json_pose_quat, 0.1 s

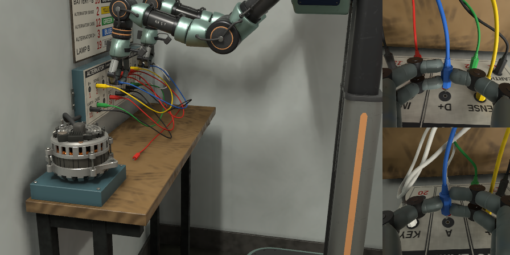R 641 -158 192, 14 0 -99, 0 100 0, 7, tips 0 -13 128, 12 11 130, -12 11 130. L 639 153 192, 14 0 -99, 0 100 0, 7, tips 0 12 128, 12 -11 130, -12 -11 130. Base. Camera 113 1509 501, 20 -93 -30, -98 -21 1
{"right": {"position": [0.641, -0.158, 0.192], "rotation": [0.072, 0.000, 0.997, 0.001], "gripper": 0.007, "thumb": [0.000, -0.013, 0.128], "index": [0.012, 0.011, 0.130], "middle": [-0.012, 0.011, 0.130]}, "left": {"position": [0.639, 0.153, 0.192], "rotation": [0.071, 0.000, 0.997, 0.000], "gripper": 0.007, "thumb": [0.000, 0.012, 0.128], "index": [0.012, -0.011, 0.130], "middle": [-0.012, -0.011, 0.130]}, "base": [0.000, 0.000, 0.000]}

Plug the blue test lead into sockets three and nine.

{"right": {"gripper": 0.000, "thumb": [0.000, 0.002, 0.119], "index": [0.012, -0.003, 0.122], "middle": [-0.012, -0.002, 0.123]}, "left": {"position": [0.639, 0.153, 0.191], "gripper": 0.000, "thumb": [0.000, -0.002, 0.119], "index": [0.012, 0.003, 0.122], "middle": [-0.012, 0.002, 0.123]}}
